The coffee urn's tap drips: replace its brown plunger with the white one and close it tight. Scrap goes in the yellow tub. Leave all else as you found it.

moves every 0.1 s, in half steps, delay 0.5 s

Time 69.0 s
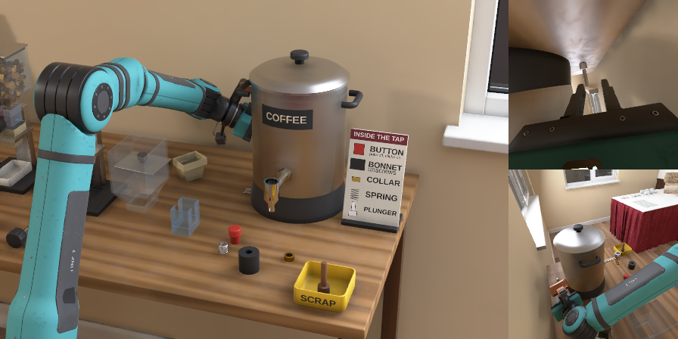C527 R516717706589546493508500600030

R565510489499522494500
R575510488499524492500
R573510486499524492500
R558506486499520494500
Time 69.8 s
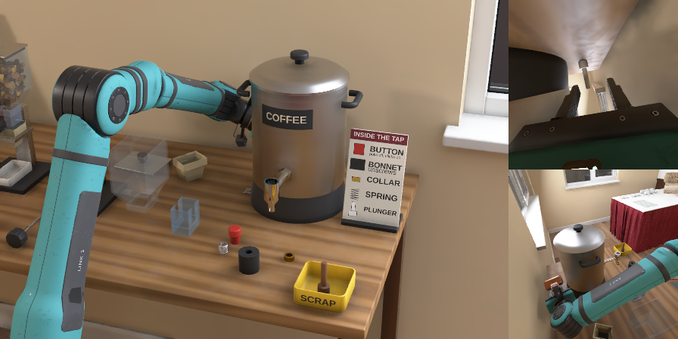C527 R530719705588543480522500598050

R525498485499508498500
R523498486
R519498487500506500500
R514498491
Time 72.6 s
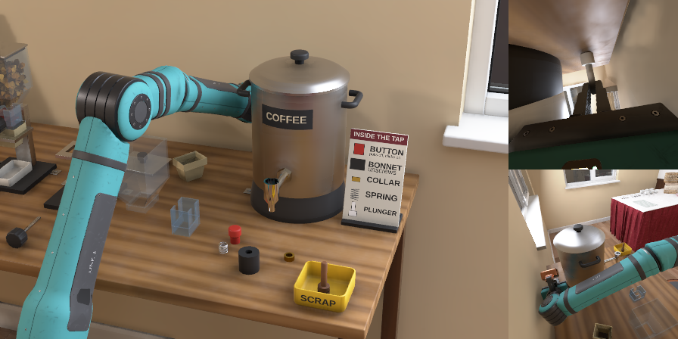C527 R543720700585540466537500593010

R397430517503486510500
R391426512503486512500
R391426499502486510500
R390428485502488510500
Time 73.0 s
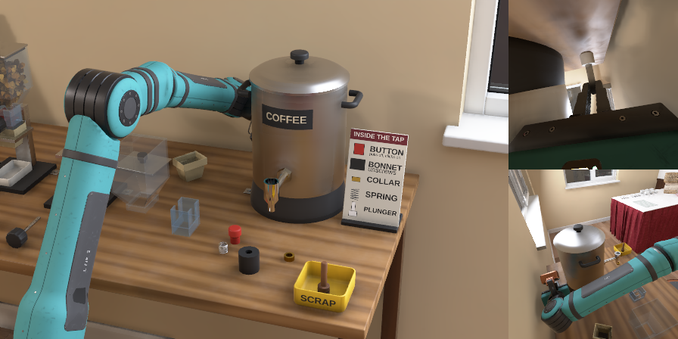C527 R534716704587541473529500596010

R393432463501490508500
R396440447501490508500
R404448426501492506500
R411454411501494506500
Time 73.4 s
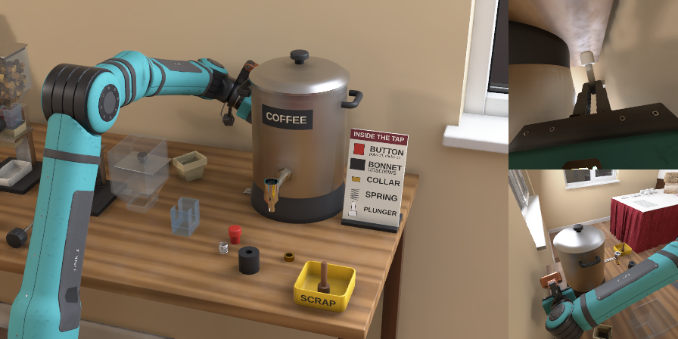C527 R517705707587546481521500598010

R421462401500496504500
R429468393500496502500
R442472386500496500500
R454472380500494498500
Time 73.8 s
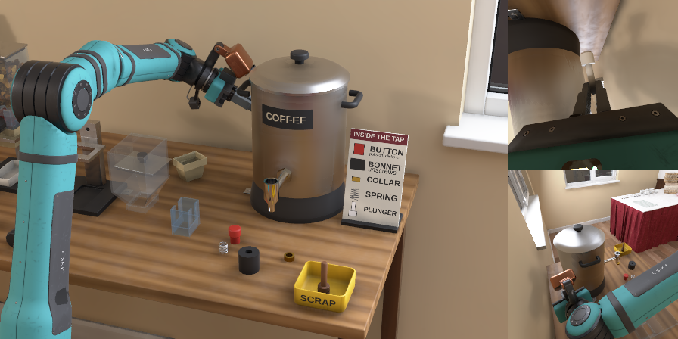C527 R498693702585551488514500599010

R471472376500492498500
R488472373500490496500
R510474373500488496500
R528476376500486494500
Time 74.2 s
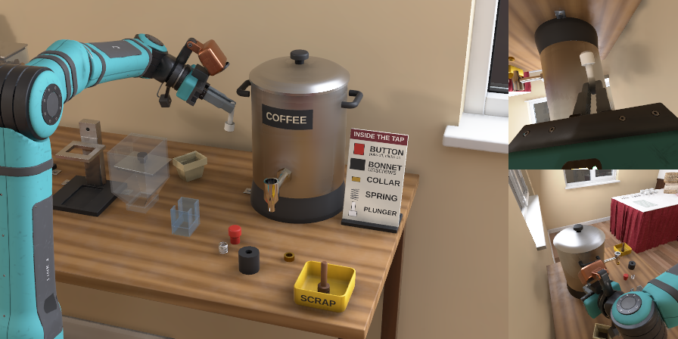C527 R484686686585552492510500599010

R547480383502484492500
R561482390502482490500
R574484395500482490500
R581486400500482490500
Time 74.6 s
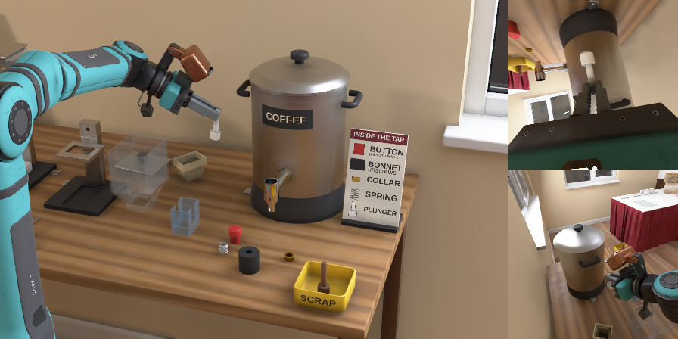C527 R477682664586551496505500600010

R582486404501482490500
R578488408501482490500
R565498424501484490500
R550510443501488492500
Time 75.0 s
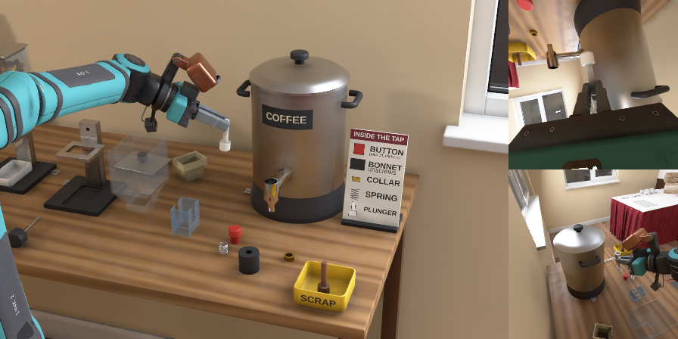C527 R485678643588547505495499600010

R529522467
R514526484
R503520495
hold
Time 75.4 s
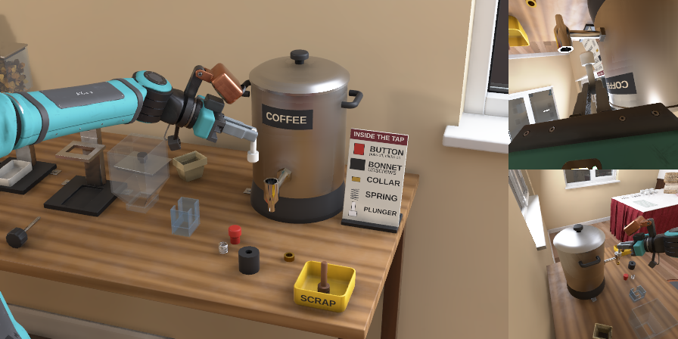C527 R499676625589542515484499599010

hold
hold
hold
hold
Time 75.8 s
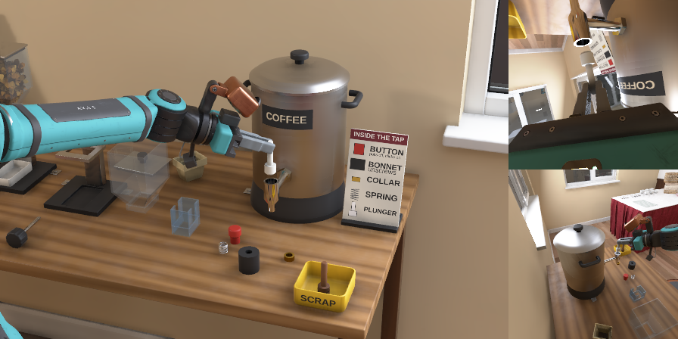C527 R506680618590539520478499598010

R500498498
R502498498
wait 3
R499502496
R499508496
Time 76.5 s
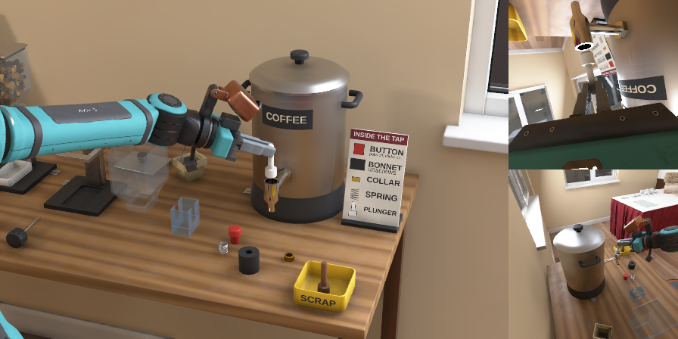C527 R506681618590539520479499598010

R499520496
R498532498
R498540498
R498540498
R498538498
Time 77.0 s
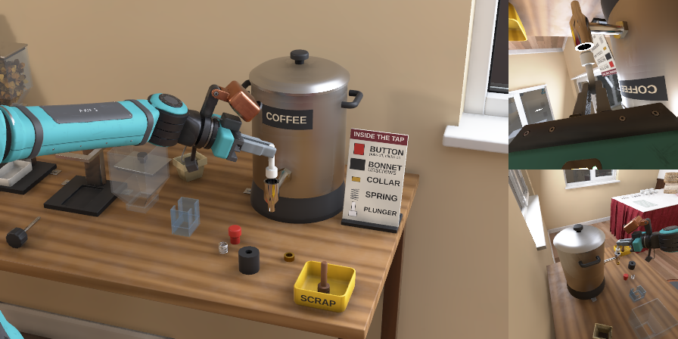C527 R506681618590539520479499598010

R500532498
R500520498
R500516498
R500510498
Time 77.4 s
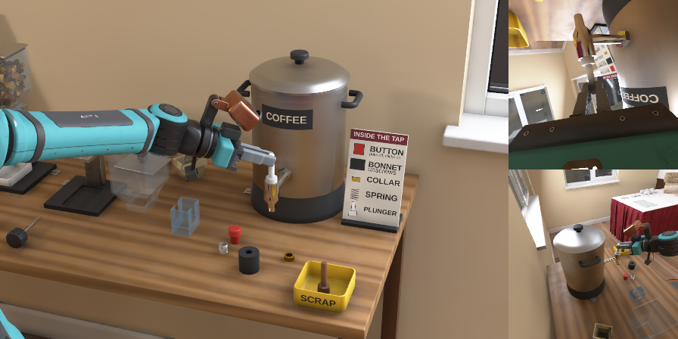C527 R506687618590538520479499598010

R500502498
hold
R501500496
hold
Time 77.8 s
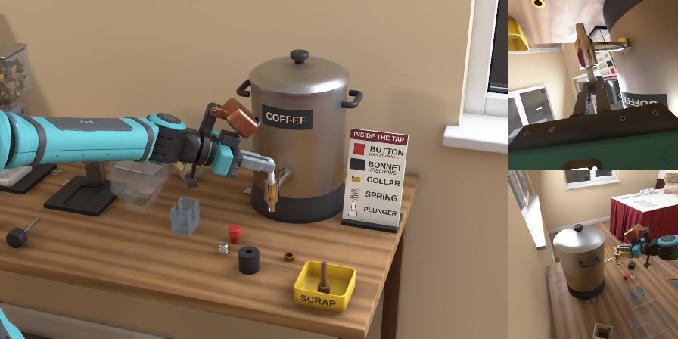C527 R506689618591537520478499598010

hold
R498498498500500500500
hold
hold
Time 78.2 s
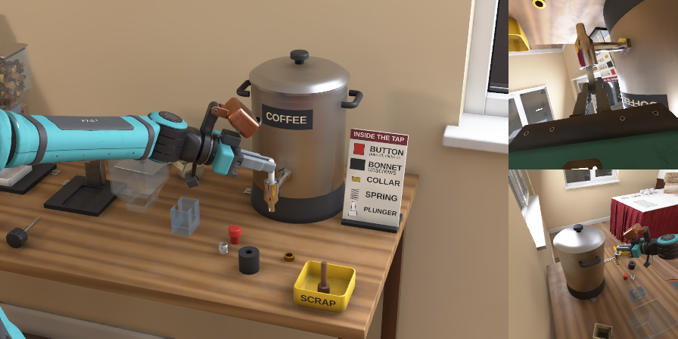C527 R506689618590538520478499598010

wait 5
R498498498500500500519
hold
hold
hold
R500498498500500500505
R500492498
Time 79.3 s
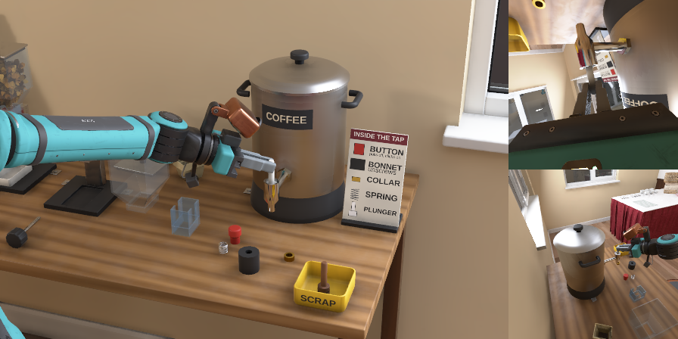C527 R506689618590538520478499598010

R500480498500500502500
R497464497497498503500
R493450496497496505500
R485460495494490509500
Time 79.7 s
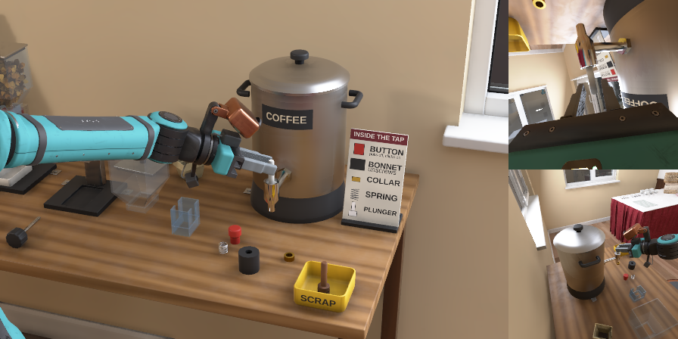C527 R506689618590538520478499598035

R477482493490482516500
R467520490484472523500
R458554488482466528500
R451578488479462533500
